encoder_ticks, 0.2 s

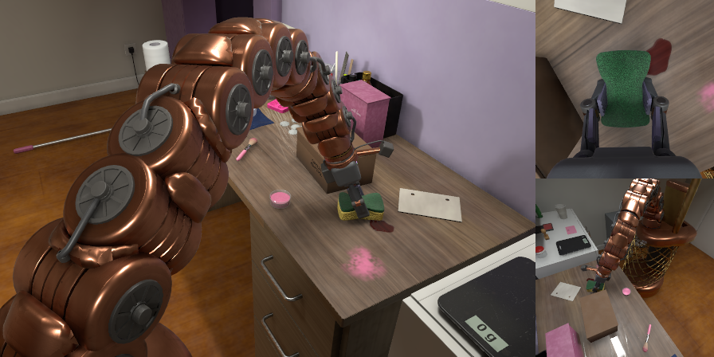R joints -28 20 -6 16 -22 16 82, 666 301 774, 36 -19 -91, -48 -88 0, 45. Torso joints 540. Camera 125 -290 1393, 38 72 -58, 88 -47 -1
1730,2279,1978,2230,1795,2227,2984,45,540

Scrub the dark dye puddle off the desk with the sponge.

1750,2285,1992,2221,1786,2229,2943,43,540
